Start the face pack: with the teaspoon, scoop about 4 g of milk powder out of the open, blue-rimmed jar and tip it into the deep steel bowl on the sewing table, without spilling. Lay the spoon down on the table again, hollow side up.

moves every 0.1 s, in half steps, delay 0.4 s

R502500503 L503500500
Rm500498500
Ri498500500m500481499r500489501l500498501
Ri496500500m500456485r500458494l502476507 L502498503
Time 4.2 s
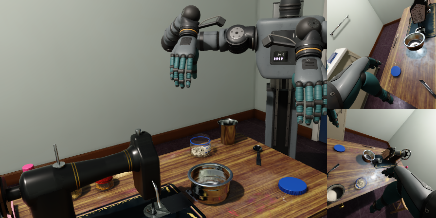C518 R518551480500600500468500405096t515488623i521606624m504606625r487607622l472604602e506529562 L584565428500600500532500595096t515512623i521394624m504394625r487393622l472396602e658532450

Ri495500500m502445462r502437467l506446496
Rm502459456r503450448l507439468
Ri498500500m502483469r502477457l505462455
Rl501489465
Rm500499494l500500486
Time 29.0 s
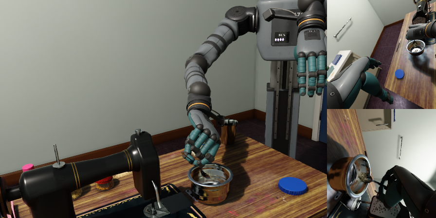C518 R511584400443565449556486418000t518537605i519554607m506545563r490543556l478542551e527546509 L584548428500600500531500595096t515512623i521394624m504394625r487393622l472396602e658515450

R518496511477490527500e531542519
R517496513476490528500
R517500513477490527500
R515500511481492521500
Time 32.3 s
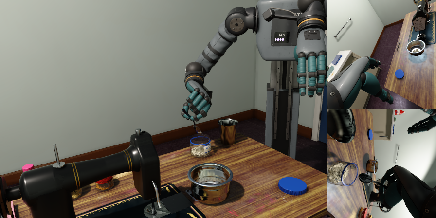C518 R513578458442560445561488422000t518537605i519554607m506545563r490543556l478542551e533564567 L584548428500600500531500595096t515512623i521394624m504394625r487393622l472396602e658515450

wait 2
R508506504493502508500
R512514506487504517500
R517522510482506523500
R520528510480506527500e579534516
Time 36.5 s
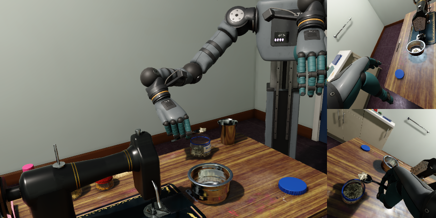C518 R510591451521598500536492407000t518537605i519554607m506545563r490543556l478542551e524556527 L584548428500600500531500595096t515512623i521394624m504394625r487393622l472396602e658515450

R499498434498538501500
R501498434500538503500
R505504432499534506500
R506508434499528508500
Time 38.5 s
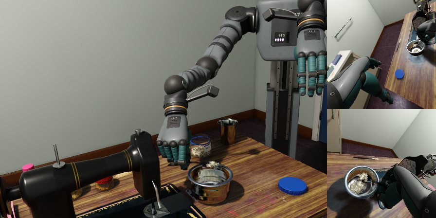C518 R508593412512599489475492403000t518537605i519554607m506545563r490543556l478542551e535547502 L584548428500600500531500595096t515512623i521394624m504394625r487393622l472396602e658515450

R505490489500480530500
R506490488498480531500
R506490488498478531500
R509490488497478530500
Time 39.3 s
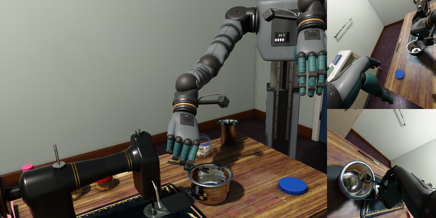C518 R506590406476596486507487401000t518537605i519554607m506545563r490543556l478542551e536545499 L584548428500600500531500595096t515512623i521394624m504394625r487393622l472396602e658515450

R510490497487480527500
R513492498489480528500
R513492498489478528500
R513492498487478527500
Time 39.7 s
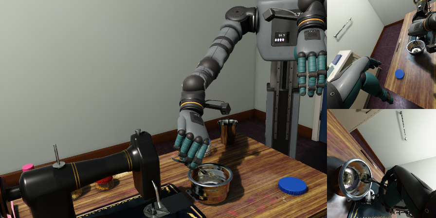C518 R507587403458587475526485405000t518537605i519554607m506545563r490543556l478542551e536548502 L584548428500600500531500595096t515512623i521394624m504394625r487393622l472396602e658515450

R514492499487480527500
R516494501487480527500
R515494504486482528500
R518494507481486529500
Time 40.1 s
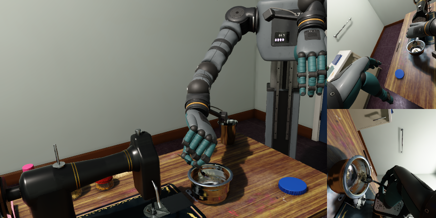C518 R509585401445572457547484413000t518537605i519554607m506545563r490543556l478542551e535552506 L584548428500600500531500595096t515512623i521394624m504394625r487393622l472396602e658515450

R519494509477488527500
R518494511477490527500
R518494511477490527500
R518496511477488527500
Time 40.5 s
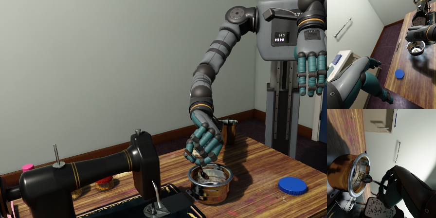C518 R512583400439554442562487423000t518537605i519554607m506545563r490543556l478542551e533555511 L584548428500600500531500595096t515512623i521394624m504394625r487393622l472396602e658515450

R517498513477490527500
R515500511481492521500e498500507
R512500509486494515500e491492502
hold
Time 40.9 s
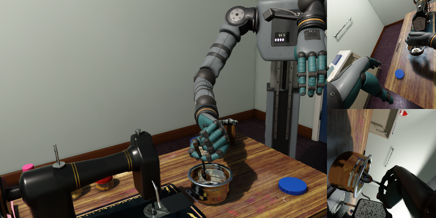C518 R515581401436530429571487431000t518537605i519554607m506545563r490543556l478542551e535560517 L584548428500600500531500595096t515512623i521394624m504394625r487393622l472396602e658515450

R504496502
R502484499505502494500
R500470497512504489500
R499456496519506481500
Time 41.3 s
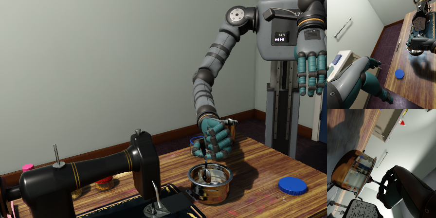C518 R517581403437511423576489436000t518537605i519554607m506545563r490543556l478542551e534561520 L584548428500600500531500595096t515512623i521394624m504394625r487393622l472396602e658515450

R496450498522508476500
R501456504524508475500
R508468514525504477500
R520482527527500475500e487488492
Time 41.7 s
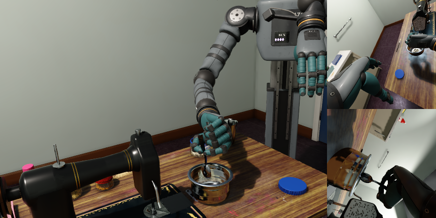C518 R517578402437517425575489435000t518537605i519554607m506545563r490543556l478542551e535562520 L584548428500600500531500595096t515512623i521394624m504394625r487393622l472396602e658515450

R531494539527496475500
R538504544526492478500
R542510546526492478500
R544512547527492475500
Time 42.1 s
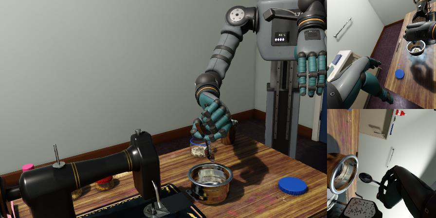C518 R517569404440545434569488429000t518537605i519554607m506545563r490543556l478542551e540563516 L584548428500600500531500595096t515512623i521394624m504394625r487393622l472396602e658515450

R544514547527492475500
R544514547526490478500
R546514548526490478500
R547514550527492475500
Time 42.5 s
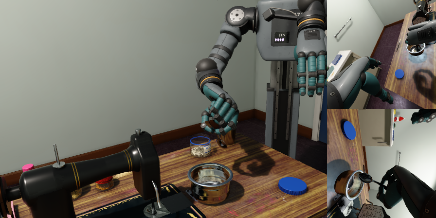C518 R525571413451564441571490430000t518537605i519554607m506545563r490543556l478542551e537563518 L584548428500600500531500595096t515512623i521394624m504394625r487393622l472396602e658515450

R548516549527492475500
R549518551526490478500
R551518552526490478500
R551520552527492475500
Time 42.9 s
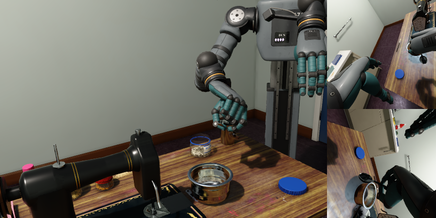C518 R536576425470584455574491434000t518537605i519554607m506545563r490543556l478542551e536563520 L584548428500600500531500595096t515512623i521394624m504394625r487393622l472396602e658515450

R548526549527492475500
R542540544526494478500
R533554535526494481500
R520564520523496483500
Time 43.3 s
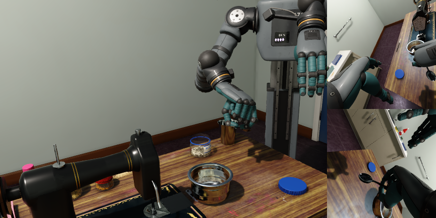C518 R548580437488595472577491437000t518537605i519554607m506545563r490543556l478542551e536564522 L584548428500600500531500595096t515512623i521394624m504394625r487393622l472396602e658515450

R509568508518498487500
R505568504515500489500
R503566500514500492500
R500554500511500495500
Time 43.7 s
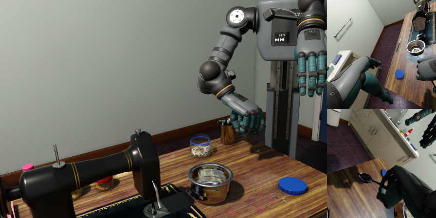C518 R556589446503599489579491439000t518537605i519554607m506545563r490543556l478542551e538566524 L584548428500600500531500595096t515512623i521394624m504394625r487393622l472396602e658515450

R501542502505500496500
R501530502502500499500
R501520502
R501508502
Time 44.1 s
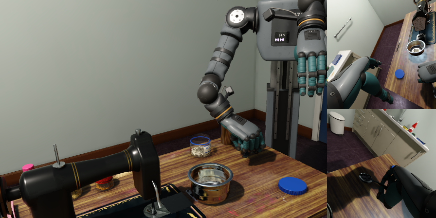C518 R557606447513599503578492438000t518537605i519554607m506545563r490543556l478542551e541567522 L584548428500600500531500595096t515512623i521394624m504394625r487393622l472396602e658515450

hold
hold
hold
R501500502t501508496i501493496
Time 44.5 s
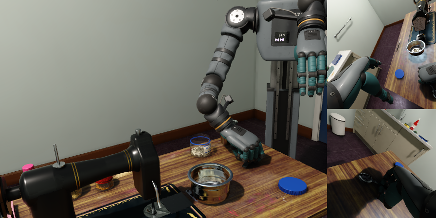C518 R557612447514599505578492438000t518537605i519554607m506545563r490543556l478542551e542567521 L584548428500600500531500595096t515512623i521394624m504394625r487393622l472396602e658515450

Rt500499500i500499500
Ri500501500
R501498502t500498500i500501499
Rt500498500i500501499
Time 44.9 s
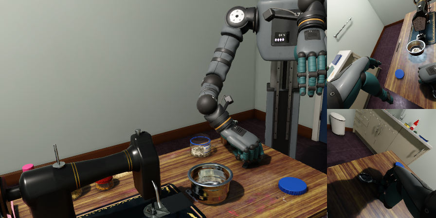C518 R557612447514599505578492438000t518537605i519554607m506545563r490543556l478542551e542567521 L584548428500600500531500595096t515512623i521394624m504394625r487393622l472396602e658515450

R501496502t500497501i500502499
R501494502t500492501i499510500m500499504r500498504l500499501
R501494502t499487500i498516500m500498507r500499503l501498505
R501494502t497484503i497518501m500498507r500498507l500499504
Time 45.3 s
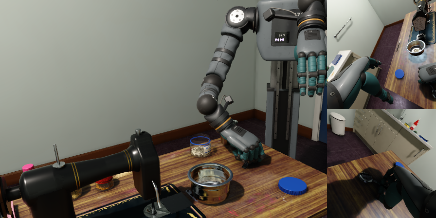C518 R557612447514599505578492438001t518534606i519557607m506545563r490543556l478542551e542567521 L584548428500600500531500595096t515512623i521394624m504394625r487393622l472396602e658515450

R501492502t498487504i498514503m500500506r500500504l500499503
R501484502t499492502m500501504r500500504l500500502
R502472503m500501503r500500502
R501456504t500499500r500500502l501500502
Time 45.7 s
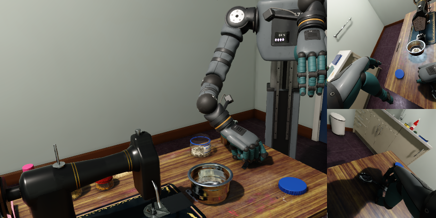C518 R557611447514599505578492438018t517524606i517569607m506543568r490542559l478540554e542567521 L584548428500600500531500595096t515512623i521394624m504394625r487393622l472396602e658515450

R498446504m500500501r500500502
R493436508l501500502
R487430512r500499501
R483424517e482484493
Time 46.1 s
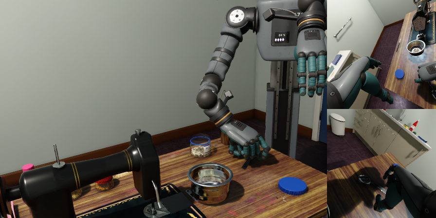C518 R557607447514599505578492438034t516513609i516580610m506543573r490541564l478540557e541567521 L584548428500600500531500595096t515512623i521394624m504394625r487393622l472396602e658515450

R478420521e481482491
R480426520l500499501
R483438517
R489454513
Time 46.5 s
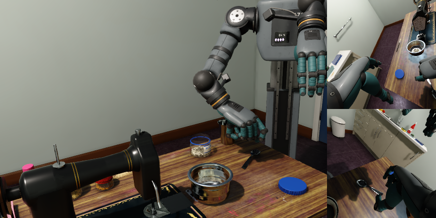C518 R555592449513599505578492438034t515513610i516580610m506543574r490541566l479540559e537564521 L584548428500600500531500595096t515512623i521394624m504394625r487393622l472396602e658515450

R494470509e485484496
R498486504
R500496503
hold
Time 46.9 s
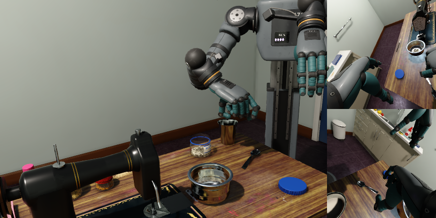C518 R550577453514599505578492438034t515513610i516580610m506543574r490540566l478539560e533561520 L584548428500600500531500595096t515512623i521394624m504394625r487393622l472396602e658515450

hold
hold
hold
hold
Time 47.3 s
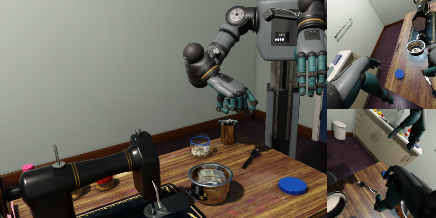C518 R549574453514599505578492438034t515513610i516580610m506543574r490540566l478539560e530559520 L584548428500600500531500595096t515512623i521394624m504394625r487393622l472396602e658515450

hold
hold
hold
hold
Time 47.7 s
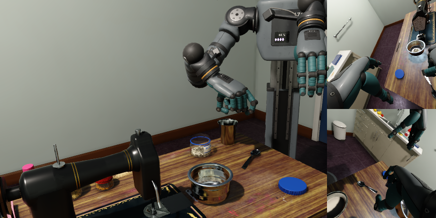C518 R549574453514599505578492438034t515513610i516580610m506543574r490540566l478539560e530559520 L584548428500600500531500595096t515512623i521394624m504394625r487393622l472396602e658515450

hold
hold
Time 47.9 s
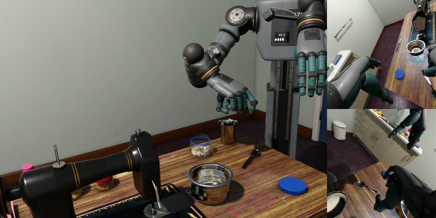C518 R549574453514599505578492438034t515513610i516580610m506543574r490540566l478539560e530559520 L584548428500600500531500595096t515512623i521394624m504394625r487393622l472396602e658515450

hold
hold
hold
hold
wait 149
done
